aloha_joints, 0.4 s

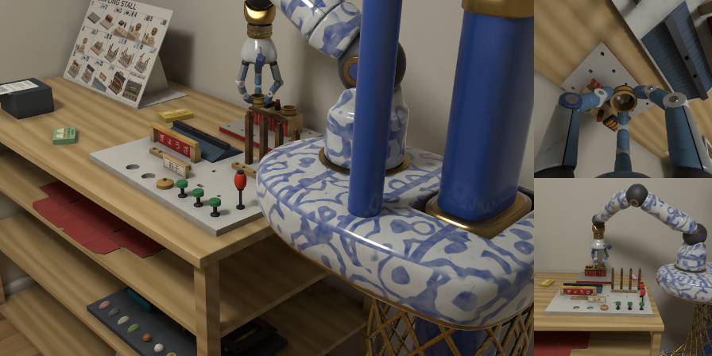R joints -11 56 -54 89 51 61 -75, 542 -203 133, 1 0 -100, 95 32 1, 33, tips 0 -23 146, 22 13 146, -22 13 146. Torso joints 591. Base. Camera -579 870 647, 64 -63 -43, -70 -72 1
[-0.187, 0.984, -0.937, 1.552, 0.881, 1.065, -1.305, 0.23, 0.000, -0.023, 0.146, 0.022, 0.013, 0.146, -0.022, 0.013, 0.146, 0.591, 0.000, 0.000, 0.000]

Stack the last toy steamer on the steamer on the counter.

[0.004, 1.025, -0.923, 1.453, 0.878, 1.100, -1.420, 0.13, 0.000, -0.016, 0.143, 0.013, 0.009, 0.143, -0.013, 0.007, 0.142, 0.591, 0.000, 0.000, 0.000]
